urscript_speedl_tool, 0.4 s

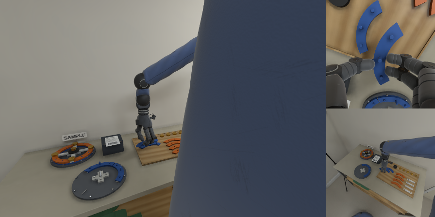R -112 420 783, 0 100 0, 65 0 -76, 21, tips 0 -23 158, 15 20 160, -15 20 161. Base. Camera 491, 0 26 97, 100 1 0

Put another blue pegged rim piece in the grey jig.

speedl(in_tool([-0.266, 0.016, -0.011, 0.00, 0.00, -1.03]), a=5)
rq_move(244)
set_thumb([0.000, 0.000, 0.000])
set_index([0.000, 0.000, 0.000])
set_middle([0.000, 0.000, 0.000])
set_base([0.000, 0.000, 0.000])
